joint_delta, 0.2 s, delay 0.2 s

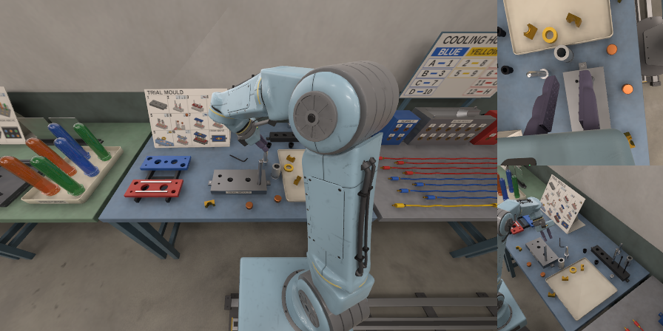R joints -21 20 14 101 -70 105 -78, 461 128 235, 2 -64 -77, -100 -3 0, 26. Torso joints 429. Base. Head 0 47. Camera 19 185 617, 68 0 -73, 0 -100 0

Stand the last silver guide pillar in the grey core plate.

R590517480441497369361505 B500500500 E499500
